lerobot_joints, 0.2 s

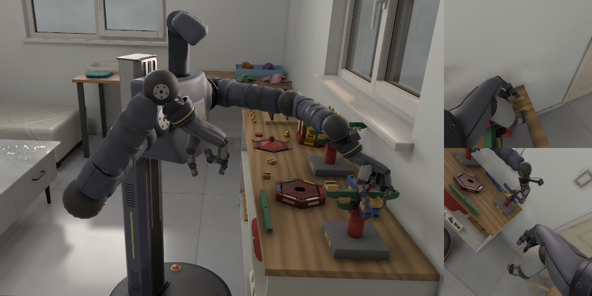R joints 8 70 44 121 103 -108 -4, 341 -401 332, 1 0 -100, 82 57 0, 29, tips 15 16 125, 15 77 126, 7 43 74, -10 40 66, -22 39 59. L joints 90 -5 -87 53 52 -69 95, 709 -118 204, 15 -34 -93, -92 -39 -1, 21, tips 16 -22 125, 16 -71 125, 7 -45 63, -10 -43 55, -22 -42 51. Torso joints 619. Base. Camera 674 -1157 694, -35 87 -35, 92 38 3
{"right_j1.pos": 8.4, "right_j2.pos": 69.8, "right_j3.pos": 43.9, "right_j4.pos": 121.0, "right_j5.pos": 102.6, "right_j6.pos": -107.9, "right_j7.pos": -3.8, "right_grip.pos": 30, "right_thumb_x.pos": 15.1, "right_thumb_y.pos": 15.9, "right_thumb_z.pos": 124.5, "right_index_x.pos": 14.6, "right_index_y.pos": 77.0, "right_index_z.pos": 125.8, "right_middle_x.pos": 6.6, "right_middle_y.pos": 43.1, "right_middle_z.pos": 73.8, "right_ring_x.pos": -10.0, "right_ring_y.pos": 39.8, "right_ring_z.pos": 65.5, "right_little_x.pos": -21.7, "right_little_y.pos": 39.1, "right_little_z.pos": 59.3, "left_j1.pos": 89.8, "left_j2.pos": -5.4, "left_j3.pos": -87.5, "left_j4.pos": 52.7, "left_j5.pos": 51.9, "left_j6.pos": -68.5, "left_j7.pos": 95.0, "left_grip.pos": 22, "left_thumb_x.pos": 15.6, "left_thumb_y.pos": -21.8, "left_thumb_z.pos": 124.5, "left_index_x.pos": 15.6, "left_index_y.pos": -70.9, "left_index_z.pos": 125.4, "left_middle_x.pos": 6.8, "left_middle_y.pos": -44.7, "left_middle_z.pos": 63.1, "left_ring_x.pos": -10.2, "left_ring_y.pos": -43.2, "left_ring_z.pos": 55.5, "left_little_x.pos": -22.0, "left_little_y.pos": -42.1, "left_little_z.pos": 50.6, "t1.pos": 618.7, "forward.pos": 0.0, "left.pos": 0.0, "turn_left.pos": 0.0}

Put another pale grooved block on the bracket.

{"right_j1.pos": 8.4, "right_j2.pos": 69.9, "right_j3.pos": 43.9, "right_j4.pos": 121.1, "right_j5.pos": 102.7, "right_j6.pos": -107.9, "right_j7.pos": -3.7, "right_grip.pos": 30, "right_thumb_x.pos": 14.9, "right_thumb_y.pos": 16.1, "right_thumb_z.pos": 124.5, "right_index_x.pos": 14.7, "right_index_y.pos": 77.1, "right_index_z.pos": 125.8, "right_middle_x.pos": 6.6, "right_middle_y.pos": 43.1, "right_middle_z.pos": 73.9, "right_ring_x.pos": -10.0, "right_ring_y.pos": 39.8, "right_ring_z.pos": 65.7, "right_little_x.pos": -21.3, "right_little_y.pos": 39.6, "right_little_z.pos": 58.6, "left_j1.pos": 90.9, "left_j2.pos": -3.6, "left_j3.pos": -86.6, "left_j4.pos": 55.2, "left_j5.pos": 52.4, "left_j6.pos": -70.0, "left_j7.pos": 94.9, "left_grip.pos": 35, "left_thumb_x.pos": 15.6, "left_thumb_y.pos": -11.8, "left_thumb_z.pos": 124.5, "left_index_x.pos": 15.6, "left_index_y.pos": -80.9, "left_index_z.pos": 125.5, "left_middle_x.pos": 6.8, "left_middle_y.pos": -44.7, "left_middle_z.pos": 69.1, "left_ring_x.pos": -10.3, "left_ring_y.pos": -39.2, "left_ring_z.pos": 58.5, "left_little_x.pos": -21.0, "left_little_y.pos": -39.1, "left_little_z.pos": 53.6, "t1.pos": 618.7, "forward.pos": 0.0, "left.pos": 0.0, "turn_left.pos": 0.0}
